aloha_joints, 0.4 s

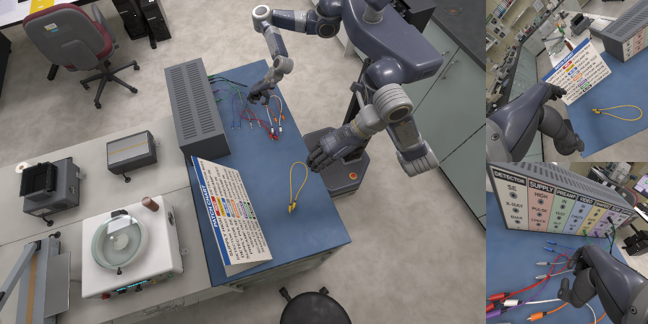R joints 29 87 -95 114 49 -91 121, 460 -70 954, 8 23 -97, 86 -50 -5, 11, tips 18 29 106, 17 66 108, 7 43 74, -10 40 66, -21 39 60. L joints 81 98 -30 86 90 -113 9, 377 433 1260, 0 0 -100, -100 0 0, 96, tips 15 12 123, 21 -106 124, 4 -106 125, -13 -107 122, -28 -104 102. Torso joints 566. Base. Camera 642 760 1994, -2 -47 -88, -96 27 -12
[1.414, 1.714, -0.528, 1.506, 1.566, -1.978, 0.150, 1.00, 0.015, 0.012, 0.123, 0.021, -0.106, 0.124, 0.004, -0.106, 0.125, -0.013, -0.107, 0.122, -0.028, -0.104, 0.102, 0.513, 1.525, -1.655, 1.998, 0.862, -1.594, 2.118, 0.12, 0.018, 0.029, 0.106, 0.017, 0.066, 0.108, 0.007, 0.043, 0.074, -0.010, 0.040, 0.066, -0.021, 0.039, 0.060, 0.566, 0.000, 0.000, 0.000]

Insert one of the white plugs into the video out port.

[1.414, 1.716, -0.527, 1.504, 1.567, -1.978, 0.149, 1.00, 0.015, 0.012, 0.123, 0.021, -0.106, 0.124, 0.004, -0.106, 0.125, -0.013, -0.107, 0.122, -0.028, -0.104, 0.102, 0.345, 1.432, -1.787, 2.075, 0.653, -1.501, 2.086, 0.12, 0.018, 0.028, 0.106, 0.017, 0.066, 0.108, 0.007, 0.044, 0.074, -0.010, 0.040, 0.066, -0.021, 0.039, 0.060, 0.565, 0.000, 0.000, 0.000]
